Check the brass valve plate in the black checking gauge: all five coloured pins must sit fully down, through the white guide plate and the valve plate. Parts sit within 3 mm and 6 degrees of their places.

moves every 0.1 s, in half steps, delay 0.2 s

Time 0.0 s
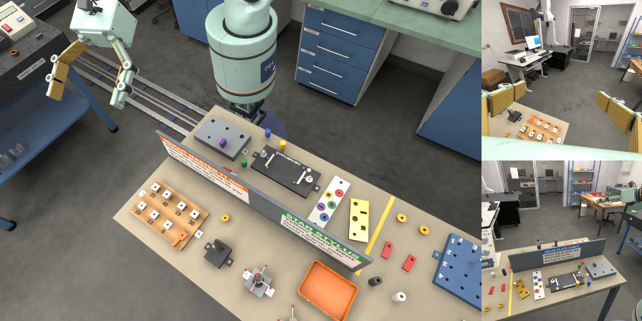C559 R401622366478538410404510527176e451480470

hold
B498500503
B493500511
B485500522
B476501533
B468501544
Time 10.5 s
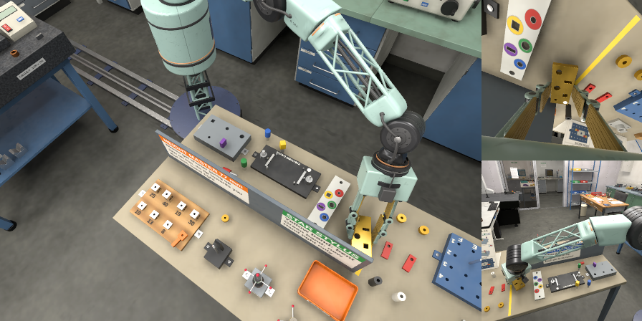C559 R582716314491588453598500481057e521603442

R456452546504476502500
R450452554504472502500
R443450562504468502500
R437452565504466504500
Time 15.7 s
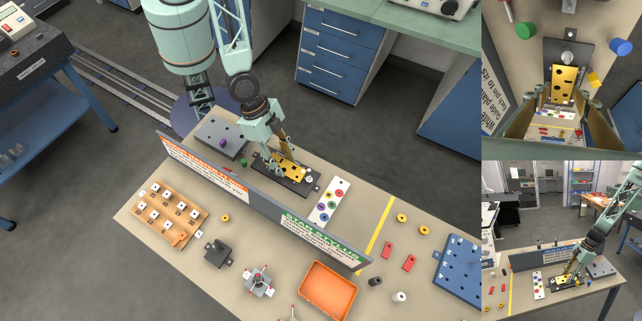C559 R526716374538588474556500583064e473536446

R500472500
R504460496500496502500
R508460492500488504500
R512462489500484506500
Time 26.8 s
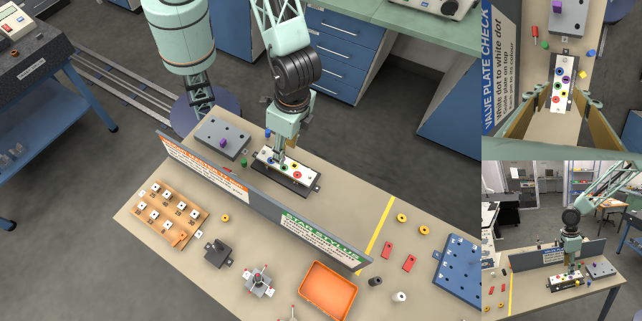C559 R526696374500600500556500583064e483534453

B474532499
B467539499
B462545500
B459550500
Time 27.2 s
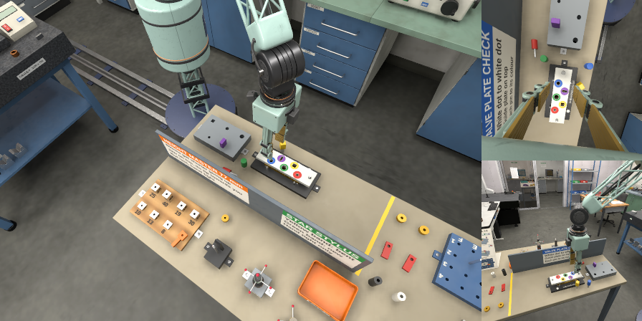C559 R515696381500600501556500583064e475534458

B456552499
B455553499
B457552499
B459549500
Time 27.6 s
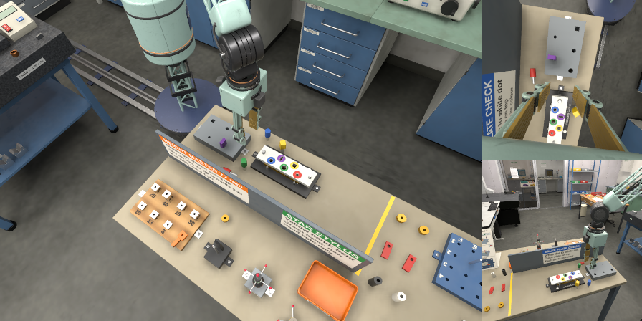C559 R492696396500600500557500582064e453534473

B462544500
B468538499
B474531499
B481522499
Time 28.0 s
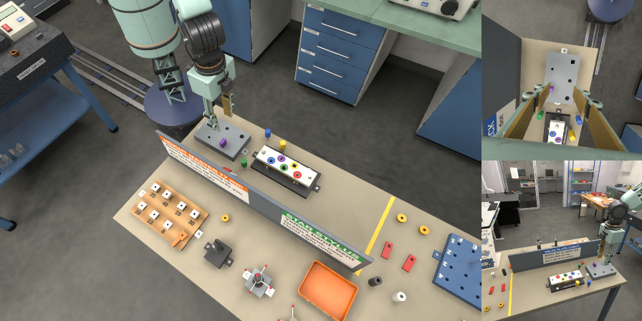C559 R470696410501600500557499582064e431534488

B489513500
hold
hold
hold
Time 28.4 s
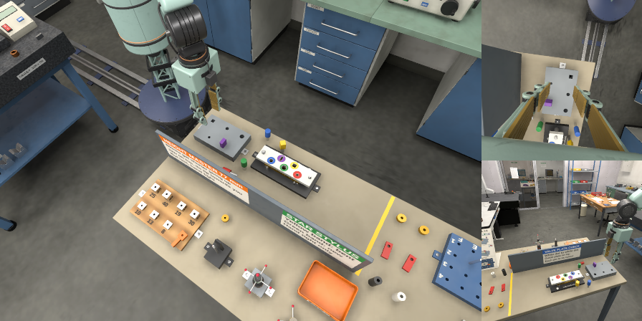C559 R461696417501600500557499582064e419534495

hold
hold
hold
R514500495498496496500
R533498487498490492471
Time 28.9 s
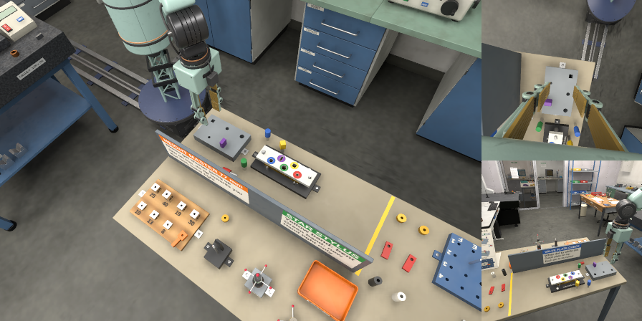C559 R461696416500600500557500582064e420534495

R559498480497482488500
R579500473497474484500
R593498468495470480500
R598498462493468476500
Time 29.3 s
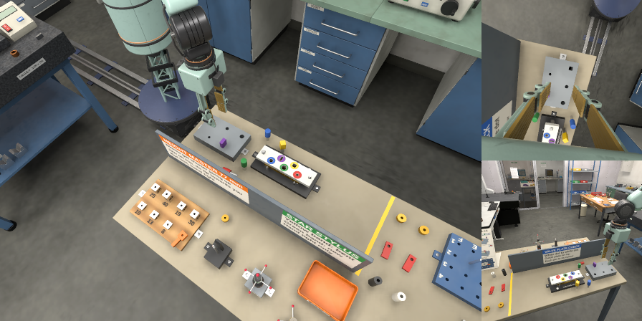C559 R470696413506600499549498587056e421535495

R600498462493468474500
R602498462493468474500
R604500462493468474500
R604502462493468472500
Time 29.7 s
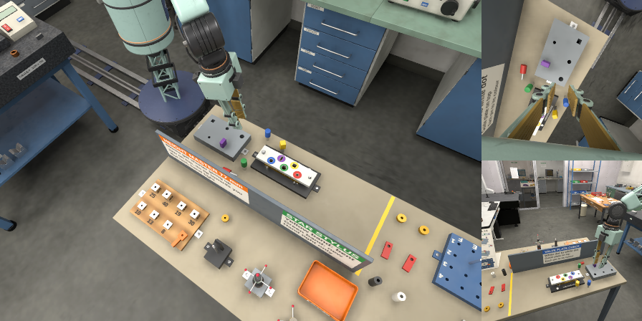C559 R490695406520598499527495596035e425543491

R602508462493468472500
R602512462493468472500
R596522466493470474500
R581532471493476476500
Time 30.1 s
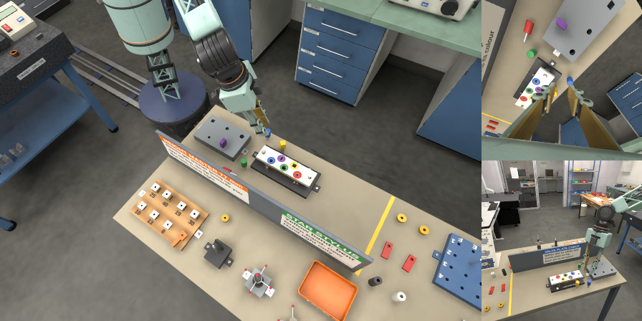C559 R511696399535594503503496600035e430555486

R551538482495486482500
R522534491497494488500
R504520498
R500508498
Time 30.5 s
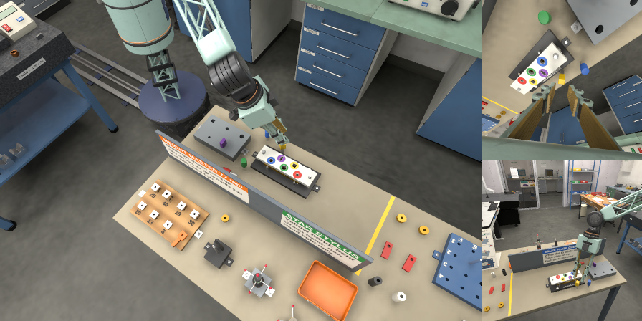C559 R525703394544590507488499599035e435572480

hold
hold
R500510500
R502522500
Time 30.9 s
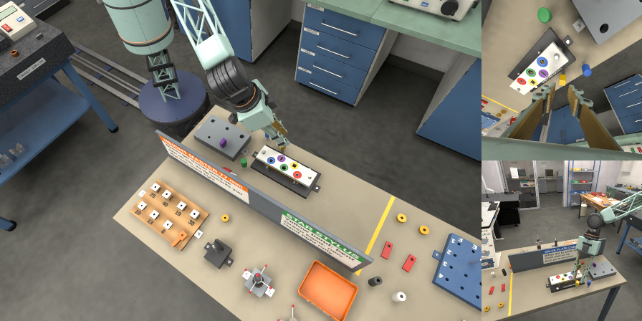C559 R525704394546588506488500599035e434573479

R502534500
R502536500
R500528500
R500520500498500500474
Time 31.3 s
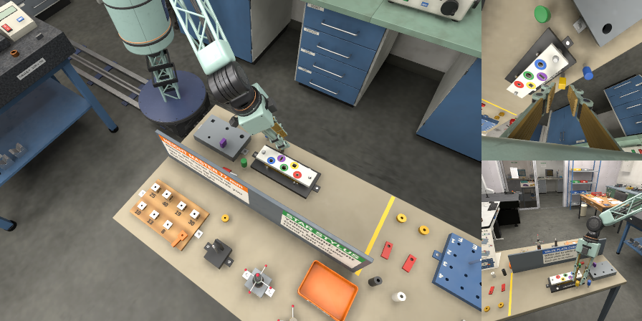C559 R525709394546588506488500599035e435576478

R500512500
R500506500500500500500
hold
hold
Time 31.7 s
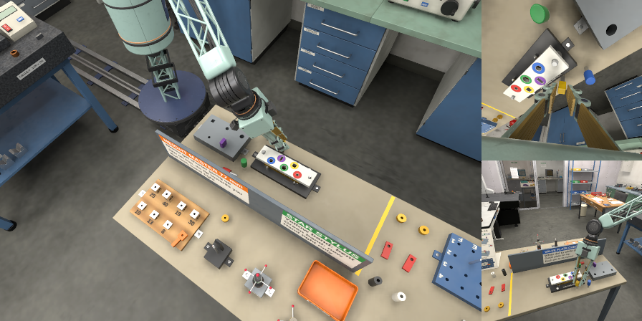C559 R525713394546588506488500599021e435578477

hold
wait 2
R500486500
R500472500
R502456494500504500500
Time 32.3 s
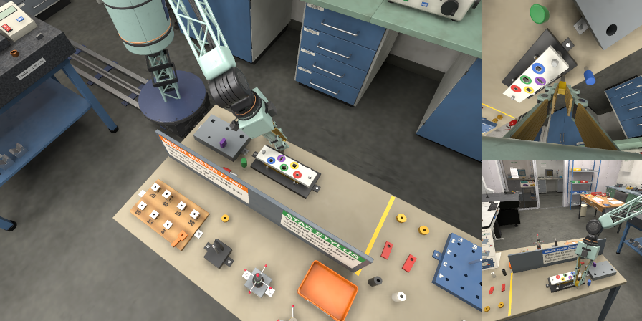C559 R525713394546588506488500599018e435579477

R505450486500512500500
R509450476500522500500
R513454469500530500500
R517462465500536500500
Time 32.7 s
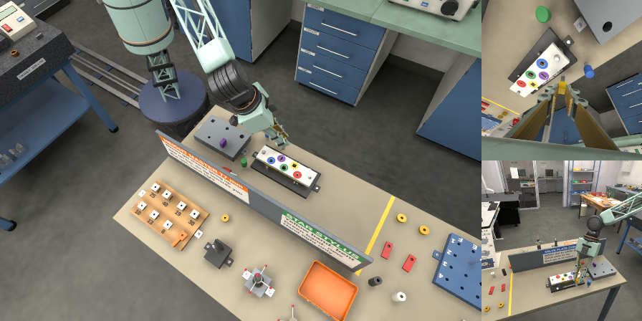C559 R526706392547588504492500600018e434574479

R516464463498538500500
R516468463498538500500
R516472461498538500500
R516476461498538500500
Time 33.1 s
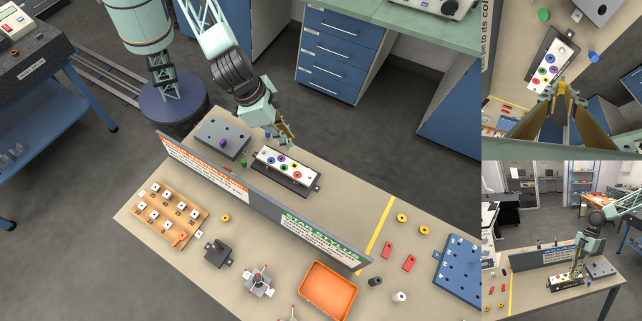C559 R529696385546588492518499598018e436568482

R516478463498538500500
R516484465498536500500
R513496469498532502500
R509516476496522502500
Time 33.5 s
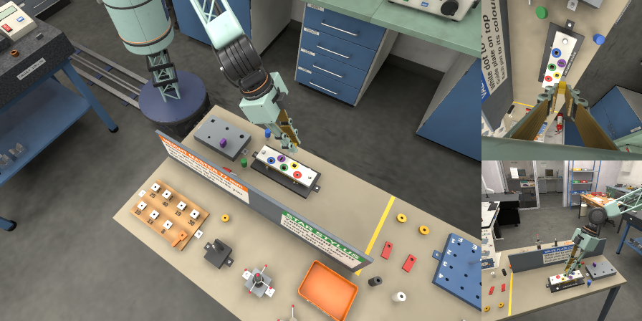C559 R532692378543588482541499591018e438568484

R505534488496512500500
R502540496
R500530500
R500514500500500500500
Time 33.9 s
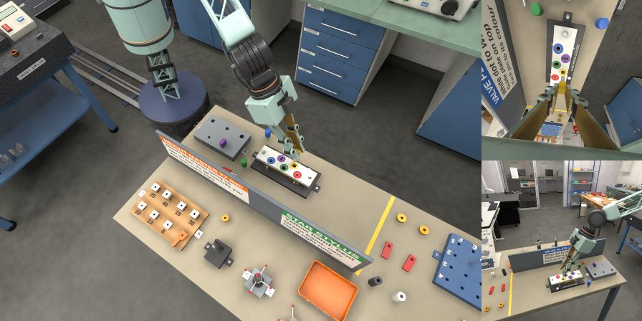C559 R534696373539588474556500583018e442572484

hold
hold
hold
R500506500
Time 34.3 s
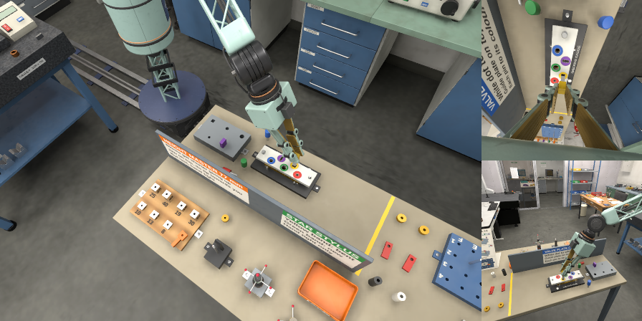C559 R534698372539588474556500583018e442573484

R502510500
R502514500
R500514500
R500518500
